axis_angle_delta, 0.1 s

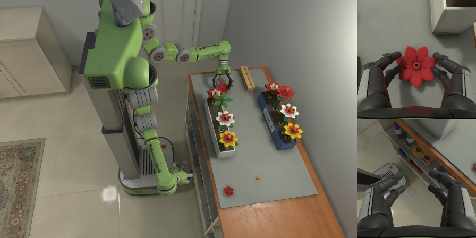R 258 -352 106, 37 50 -78, 80 -59 0, 53, tips 18 -34 147, 18 35 147, -18 34 147, -18 -34 147. L 562 235 58, 3 -57 -82, -100 -4 0, 65, tips 18 41 147, 18 -40 146, -18 -43 146, -18 44 147. Base. Camera 179 -794 1314, 5 53 -85, 100 -6 2

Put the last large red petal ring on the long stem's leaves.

right position: 0.0 0.0 0.0; rotation: 1.00 -0.02 -0.07 0.1; gripper: 5.2; thumb: 0.0 0.0 0.0; index: 0.0 0.0 0.0; middle: 0.0 0.0 0.0; ring: 0.0 0.0 0.0
left position: -0.2 -0.1 4.7; rotation: -0.74 0.16 -0.65 0.1; thumb: 0.0 0.0 0.0; index: 0.0 0.0 0.0; middle: 0.0 0.4 0.0; ring: 0.0 -0.3 0.0
base: 0.0 0.0 0.0
